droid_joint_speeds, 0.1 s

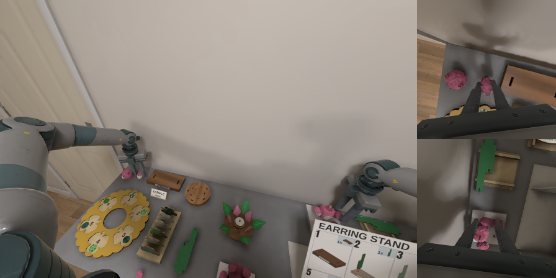R joints 84 41 -109 75 -88 67 -63, 692 -346 88, 0 0 -100, -99 -13 0, 49. L joints 86 68 -122 75 -81 55 -145, 544 634 42, 0 0 -100, 49 -87 0, 29. Torso joints 827. Base. Camera 138 36 747, 74 32 -60, 39 -92 0

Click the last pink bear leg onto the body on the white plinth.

[0.22, 0.22, 0.08, 0.01, 0.12, 0.25, -0.25, 0.61, 0.48, 0.22, 0.15, 0.50, -0.24, 0.57, 0.33, 1.00, -0.001, 0.000, 0.000, 0.00]
